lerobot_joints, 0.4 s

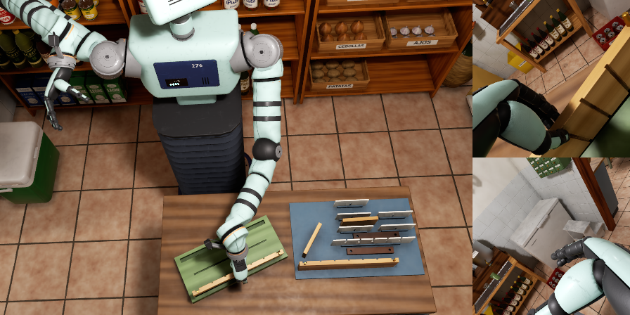R joints 63 136 -11 142 -94 62 -36, 322 -252 617, 77 60 -23, 49 -78 -38, 81, tips 13 -10 103, 18 89 104, 3 90 105. L joints 51 8 -21 55 34 -91 70, 609 123 99, -14 -3 -99, -95 -27 15, 9, tips 14 -27 104, 17 -49 105, 4 -48 105. Torso joints 400. Base. Camera 910 164 1487, -45 -2 -89, 4 100 -4
{"right_j1.pos": 63.0, "right_j2.pos": 135.8, "right_j3.pos": -11.4, "right_j4.pos": 141.9, "right_j5.pos": -94.2, "right_j6.pos": 61.9, "right_j7.pos": -35.7, "right_grip.pos": 100, "right_thumb_x.pos": 12.6, "right_thumb_y.pos": -10.3, "right_thumb_z.pos": 103.3, "right_index_x.pos": 17.8, "right_index_y.pos": 89.0, "right_index_z.pos": 104.3, "right_middle_x.pos": 3.4, "right_middle_y.pos": 89.7, "right_middle_z.pos": 105.3, "left_j1.pos": 50.7, "left_j2.pos": 8.1, "left_j3.pos": -21.2, "left_j4.pos": 54.7, "left_j5.pos": 33.9, "left_j6.pos": -90.6, "left_j7.pos": 70.1, "left_grip.pos": 11, "left_thumb_x.pos": 13.7, "left_thumb_y.pos": -27.2, "left_thumb_z.pos": 104.0, "left_index_x.pos": 17.3, "left_index_y.pos": -48.8, "left_index_z.pos": 105.2, "left_middle_x.pos": 3.9, "left_middle_y.pos": -48.0, "left_middle_z.pos": 105.0, "t1.pos": 399.6, "forward.pos": 0.0, "left.pos": 0.0, "turn_left.pos": 0.0}

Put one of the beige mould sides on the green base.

{"right_j1.pos": 62.8, "right_j2.pos": 135.8, "right_j3.pos": -11.3, "right_j4.pos": 141.8, "right_j5.pos": -94.3, "right_j6.pos": 61.8, "right_j7.pos": -35.7, "right_grip.pos": 100, "right_thumb_x.pos": 12.6, "right_thumb_y.pos": -10.3, "right_thumb_z.pos": 103.3, "right_index_x.pos": 17.8, "right_index_y.pos": 89.0, "right_index_z.pos": 104.3, "right_middle_x.pos": 3.4, "right_middle_y.pos": 89.6, "right_middle_z.pos": 105.3, "left_j1.pos": 44.5, "left_j2.pos": 8.6, "left_j3.pos": -25.0, "left_j4.pos": 64.8, "left_j5.pos": 25.3, "left_j6.pos": -90.7, "left_j7.pos": 76.8, "left_grip.pos": 0, "left_thumb_x.pos": 14.8, "left_thumb_y.pos": -42.2, "left_thumb_z.pos": 99.0, "left_index_x.pos": 17.3, "left_index_y.pos": -38.0, "left_index_z.pos": 101.4, "left_middle_x.pos": 4.0, "left_middle_y.pos": -43.5, "left_middle_z.pos": 103.0, "t1.pos": 399.6, "forward.pos": 0.0, "left.pos": -0.2, "turn_left.pos": 0.0}
